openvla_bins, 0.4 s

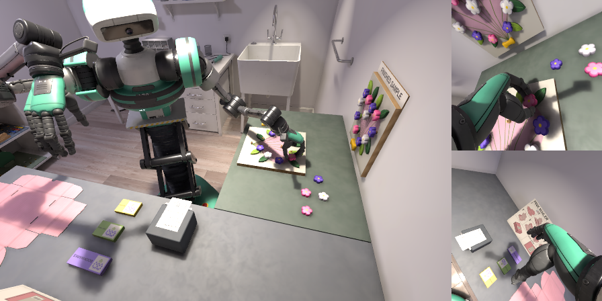R -360 -37 506, 7 76 65, 19 63 -75, 96, tips 15 -12 123, 21 106 124, 4 106 125, -13 107 122, -28 104 102. L 282 20 892, 5 76 65, -99 12 -6, 28, tips 15 -25 124, 24 -68 125, 6 -68 125, -10 -43 56, -22 -42 50. Base. Camera 667, -7 -76 -65

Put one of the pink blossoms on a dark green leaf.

128 128 128 128 128 128 255 128 128 128 128 128 128 128 128 128 128 128 128 128 128 128 129 132 132 128 128 128 34 128 128 128 128 128 128 128 128 128 128 128 128 128 128 128 128 128 128
